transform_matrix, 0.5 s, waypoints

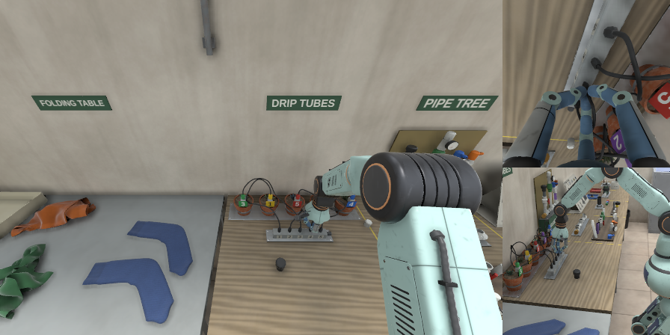R 559 -49 896, 14 -2 -99, 98 -14 14, 3, tips 0 -8 146, 10 6 146, -8 5 146. Base. Camera 60 210 1550, 82 0 -57, 0 -100 0
matrix: 0.139 0.981 0.137 0.559 0.990 -0.137 -0.019 -0.049 0.000 0.139 -0.990 0.896; gripper: 0.003; thumb: 0.000 -0.008 0.146; index: 0.010 0.006 0.146; middle: -0.008 0.005 0.146
base: 0.000 0.000 0.000

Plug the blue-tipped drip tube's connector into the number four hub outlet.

matrix: 0.140 0.981 0.136 0.558 0.990 -0.139 -0.019 -0.051 0.000 0.137 -0.991 0.892; gripper: 0.000; thumb: 0.000 -0.004 0.144; index: 0.003 0.002 0.143; middle: -0.001 0.001 0.143
